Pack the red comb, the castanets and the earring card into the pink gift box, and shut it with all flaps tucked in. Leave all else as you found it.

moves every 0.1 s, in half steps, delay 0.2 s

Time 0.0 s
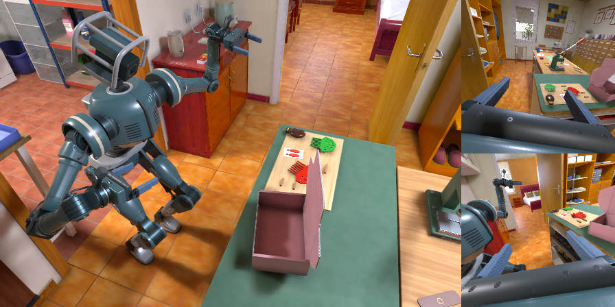C541 R430665421562518576578492438110e344705401 L523633583585515450448512415110e467699622

hold
R500496500 L500496500
R500484500e500484500 L500484500e500484500
R500466500e500466500 L500466500e500468500
R500454500e500454498 L500454500e500454502
R500448500e503452495 L500448500e503448504
R500454500e502458498 L500454500e500454502
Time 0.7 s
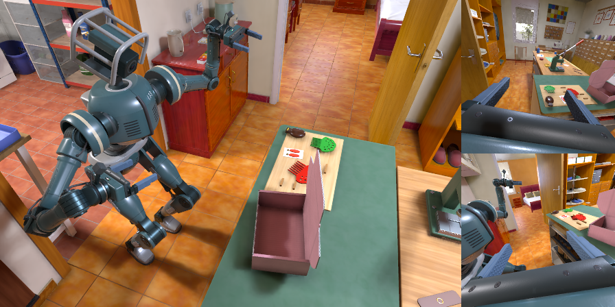C541 R430660421562518576578492438110e344702400 L523628583585514450448512415110e467695623

R500460500e500462502 L500460500e500460500
R500462500e500462502 L500464500e500464498
R500460500e500458500 L500460500e500460500
R500462500e498460500 L500460500e500460500
R500464500e498462502 L500464500e500464498
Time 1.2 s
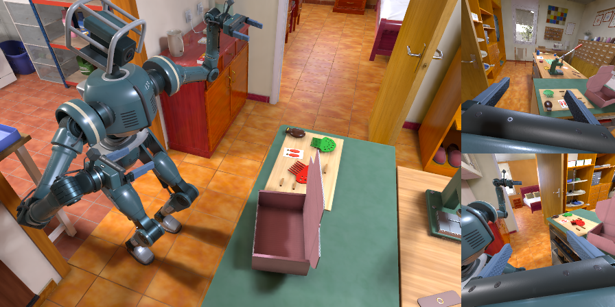C541 R430649421562518576578492438110e344690400 L523617583585515450448512415110e467683623

R500472500e497468505 L500474500e497474494
L500488500
hold
L500500500
hold
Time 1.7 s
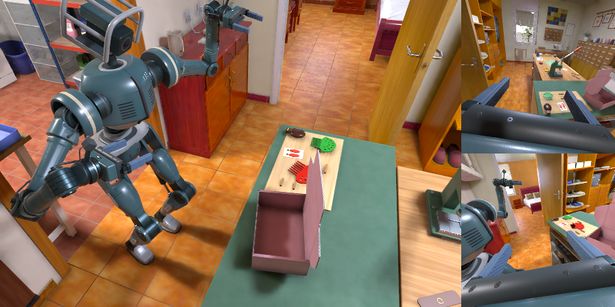C541 R430641421562518576578492438110e343681401 L523610583585515450448512415110e467675622

hold
hold
B501498501
B503495503
B505492505
B507489507
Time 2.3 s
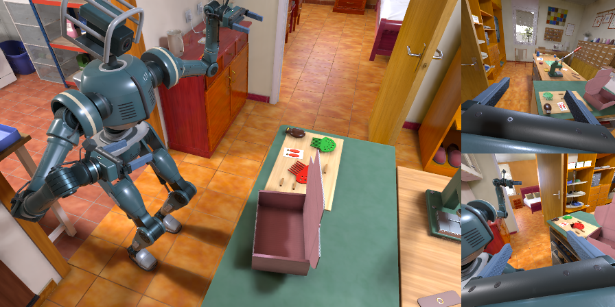C541 R430641421562518576578492438110e344681400 L523610583585515450448512415110e467675622

B509485509
B510482511
B512479513
B514477514
B516474516
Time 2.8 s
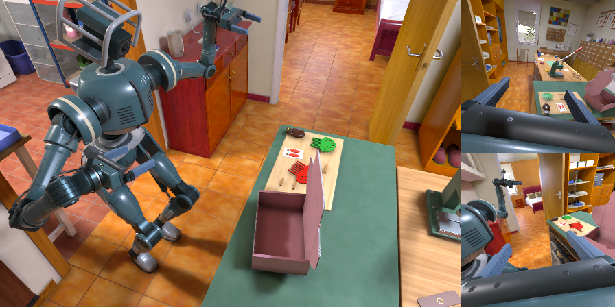C541 R433641415560518578580492440110e347681391 L521609579587515452451512414110e464675617

B518471518
B519469519
B520467520
B521466521
B522464522
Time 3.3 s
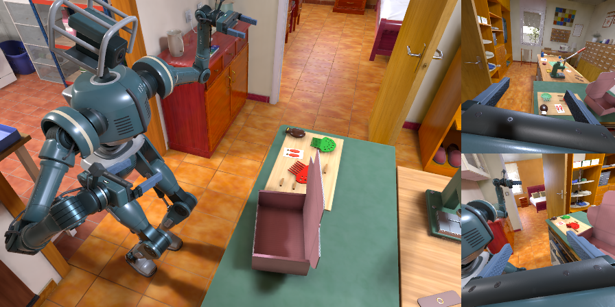C541 R440641399554518582584492446110e355681373 L517609569590515458457512411110e457675605

B522463523
B523462523
B524462524
B524461524
B523461524
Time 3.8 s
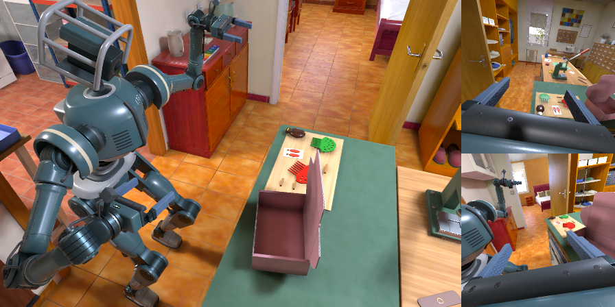C541 R451641382547518586588492453110e368681348 L513609558593514466464512407110e450675588

B523461524
B523462524
B523463523
B523464522
B522465522
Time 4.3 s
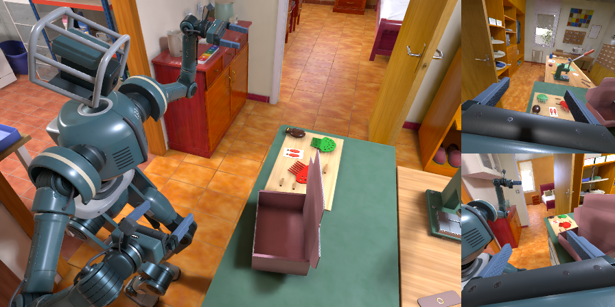C541 R463641364539518590592492462110e384681323 L509609545596515475473512404110e444675569

B520467521
B519468519
B518470518
B516473516
B514476515
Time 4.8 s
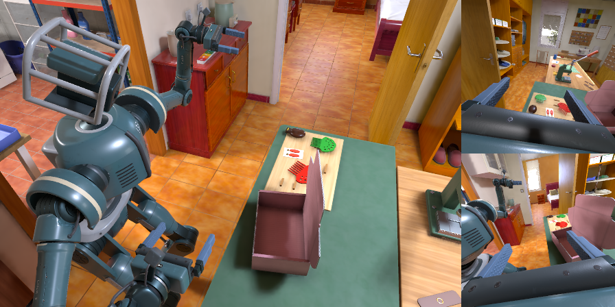C541 R476641350532518593595492469110e400681302 L507609533597514482480512403110e441675552

B513479513
B511482512
B509485510
B507487507
B506490505
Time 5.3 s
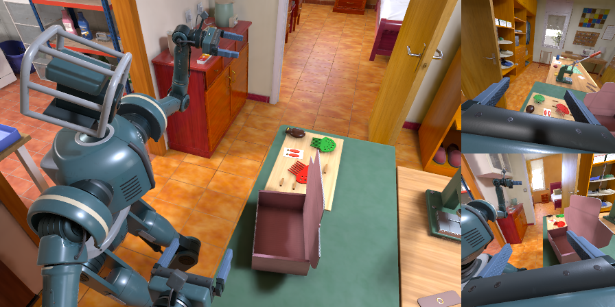C541 R484641341527518595596492474110e412681289 L506609526598515487486512402110e439675541

B504494504
hold
hold
hold
hold
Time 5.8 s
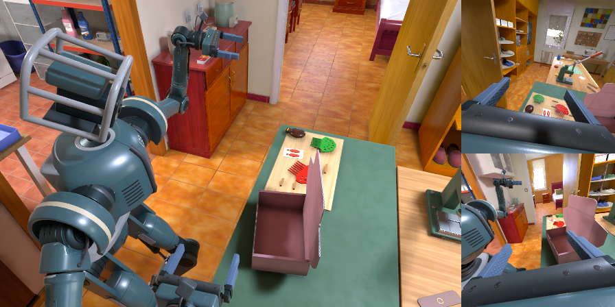C541 R487641338526518595597492475110e416681284 L506609524598515489487512402110e438675537

hold
hold
L509516491500502502464
L521534479501506506500
L535554466501510508500
L546568457501514510500
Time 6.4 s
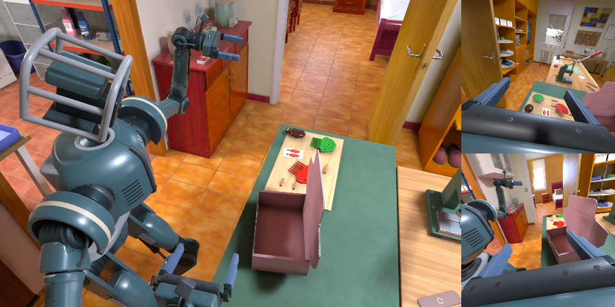C541 R487641338526518595597492475110e416681284 L507611523598515488486512402109e438676537

L551578450502516512500
L551580448504516512500
L551582448504516512500
L551582448502516514500
L551580448502518514500
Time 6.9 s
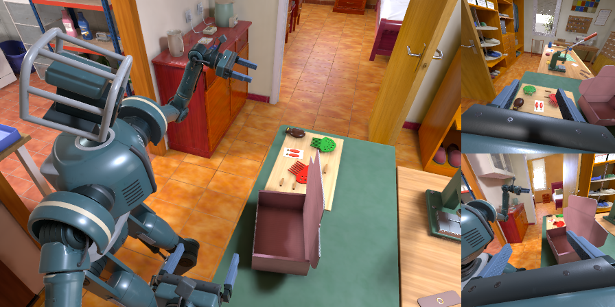C541 R487641338526518595597492475110e416681284 L520631510594526476472512405074e437684533

L553580448502518514500
L553580448502516514500
L551580450502516512500
L551578448504518512500
L553578448502518514500
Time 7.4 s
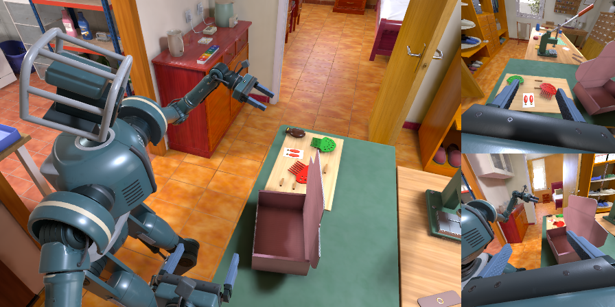C541 R487641338526518595597492475110e416681284 L535653496585538462456510411074e437686532

L553576448502518514500
L553576448502518514500
L553576448504518514500
L551576448504518514500
L547572450502518514500
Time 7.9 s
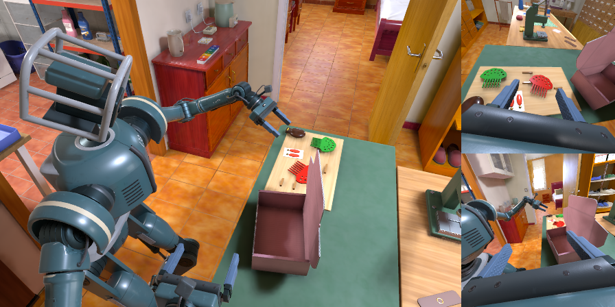C541 R487641338526518595597492475110e416681284 L549674482572549450441505420074e446683531

L544568455502516512500
L539564462501510508500
L530560469501506504500
L521550479
L516540485e509520476
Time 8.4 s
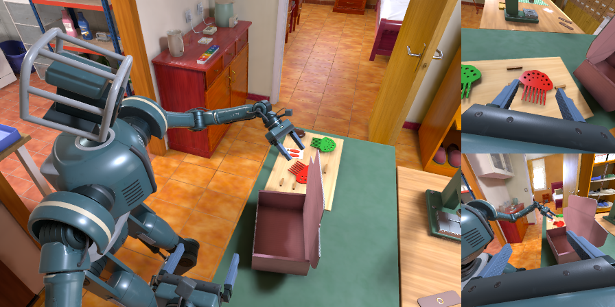C541 R487641338526518595597492475110e416681284 L560691471559556443431500428074e460688521

L509522493
hold
hold
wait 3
L501512496
L505524491500502500500
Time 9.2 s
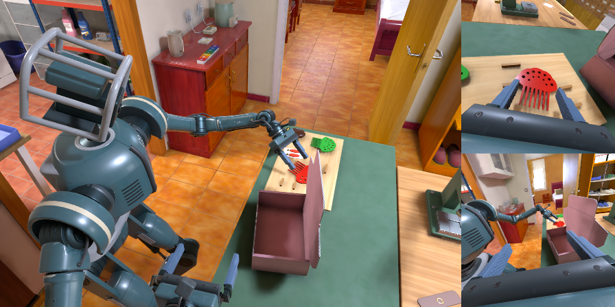C541 R487641338526518595597492475110e416681284 L564700467559557442430500429074e462692516

L505530493
L503526495
L500524498
L500520500
hold
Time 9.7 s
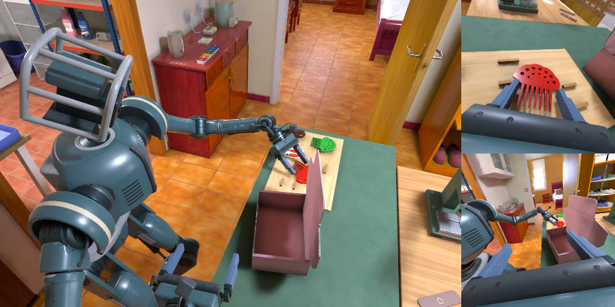C541 R487641338526518595597492475110e416681284 L564706466558557442429500429074e462693514

L500504500
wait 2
L500500500500500502497
hold
L500500500502500500497
L500500500500500500497
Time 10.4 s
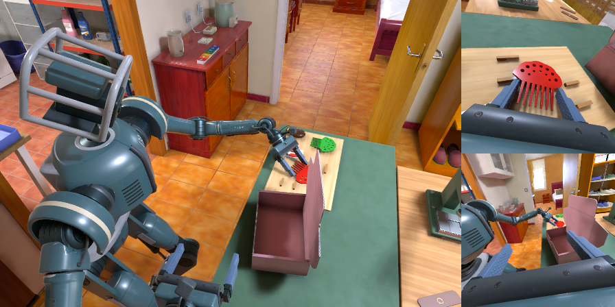C541 R487641338526518595597492475110e416681284 L565708466558557442429500429072e461694514

L500500500500500500497
L500500500500500500497
L500500500500500500497
hold
L500500500500500500497
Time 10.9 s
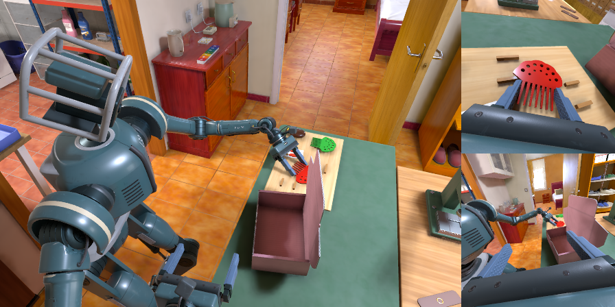C541 R487641338526518595597492475110e416681284 L565708466558557442429500429066e461694514

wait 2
L498480498500502500500
L495456493500504500500
L485432484502510500500
L472420474502518502500
L452418465503526504500
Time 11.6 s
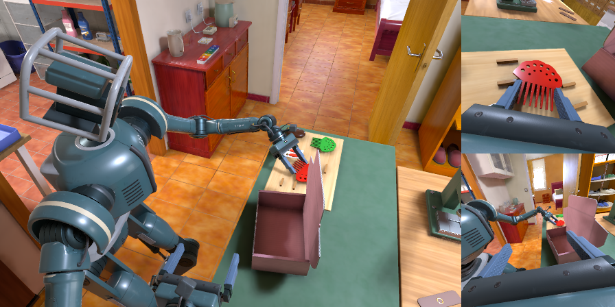C541 R487641338526518595597492475110e416681284 L564705465557557441429500430065e462693515

L435428457505532505500
L427442444505534503500e512486500
L429456432502532502500
L440472414502530502500
L455486402502530502500
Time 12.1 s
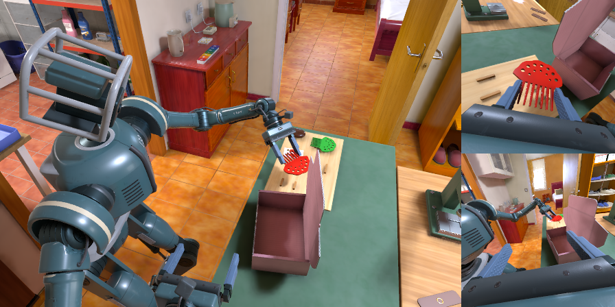C541 R487641338526518595597492475110e416681284 L552686457542561433415500447065e466686517

L470502395502530502500
L480512394504530501500
L486516395504528501500
L490518394504530501500
L492522396506530501500e546500416
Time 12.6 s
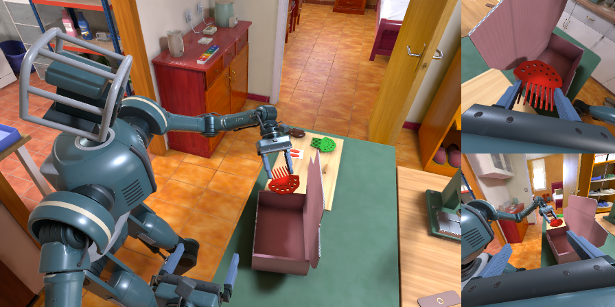C541 R487641338526518595597492475110e416681284 L539682432521563426404500473065e476686506

L493524398508530501500
L494530404508530499500
L495536416506526499500
L497538442504518499500
L499532466504512499500
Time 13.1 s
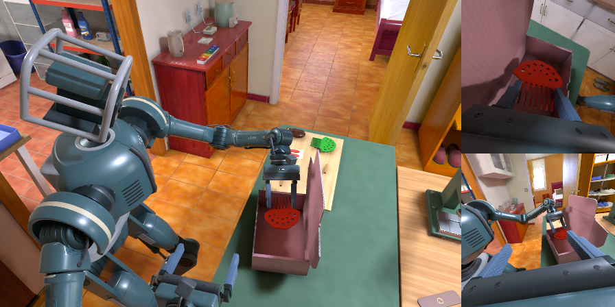C541 R487641338526518595597492475110e416681284 L537688401497569427400500503065e488685485

L500520486
hold
hold
hold
hold
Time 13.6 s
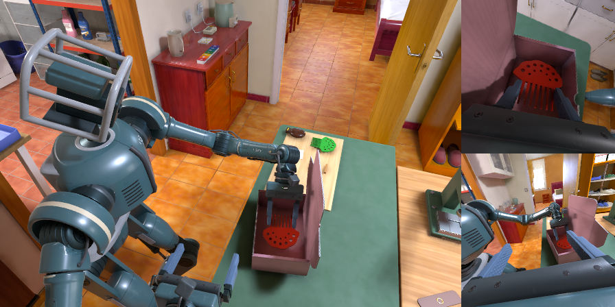C541 R487641338526518595597492475110e416681284 L536695392490571430401500514065e490684477

L499512492
L498526484
L497538478
L497540478
L495536482
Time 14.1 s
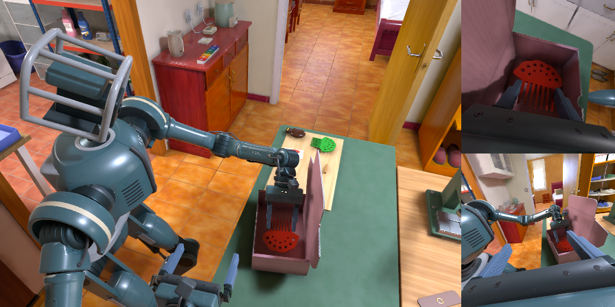C541 R487641338526518595597492475110e416681284 L536698391490571430401500513065e489685476

L499528490
L499522496
L500518500
hold
hold
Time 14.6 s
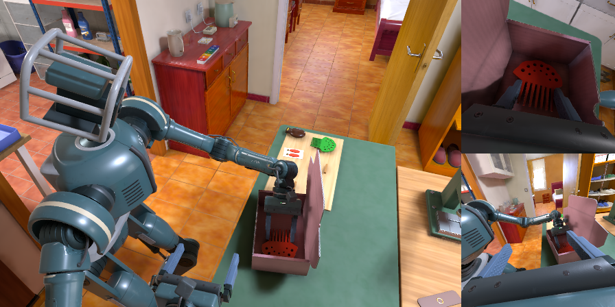C541 R487641338526518595597492475110e416681284 L536707387491571430401500513065e487689474

L500500500
hold
L500500500500500500509
hold
hold
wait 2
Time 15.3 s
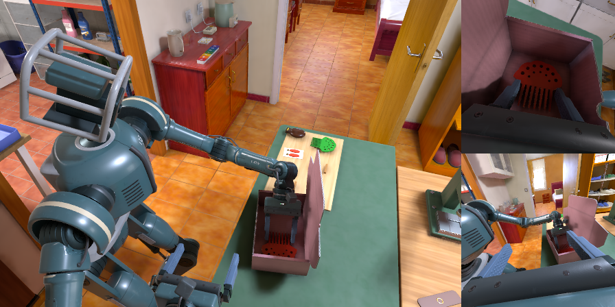C541 R487641338526518595597492475110e416681284 L536708387490571430401500513074e487689474

hold
L501482510500498500500
L506464523498492500500
L511446545498484498500e497496535
L513438563498478500500
L518442580496474501500
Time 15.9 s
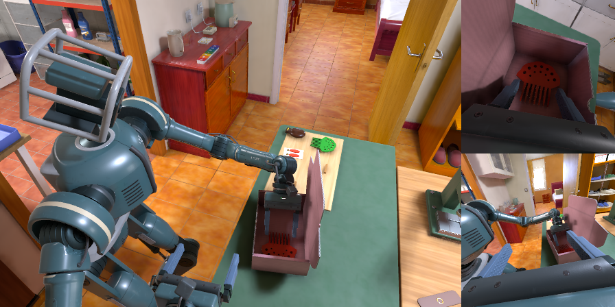C541 R487641338526518595597492475110e416681284 L536703390493570429400500509074e487688476

L522454592496470501500
L523466598496468501500
L523472602496468499500
L526476603496470499500
L526480603496470499500e465498560
